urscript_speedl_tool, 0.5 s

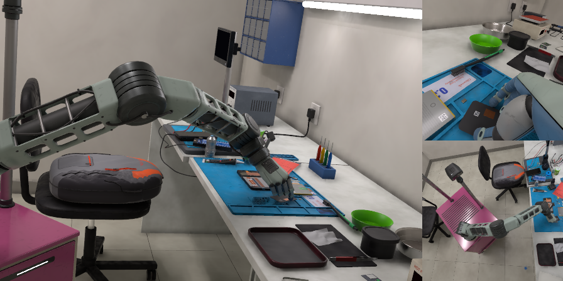R 275 501 1434, 41 87 27, 54 1 -84, 23, tips 13 15 105, 13 64 105, 6 36 62, -8 34 55, -18 33 50. Camera 521, 3 25 97, 99 -13 0

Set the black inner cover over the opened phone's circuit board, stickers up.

speedl(in_tool([-0.004, 0.000, 0.010, 0.00, 0.00, 0.00]), a=5)
rq_move(184)
set_thumb([0.000, 0.000, 0.000])
set_index([0.000, 0.000, 0.000])
set_middle([0.000, 0.000, 0.000])
set_ring([0.000, 0.000, 0.000])
set_little([0.000, 0.000, 0.000])
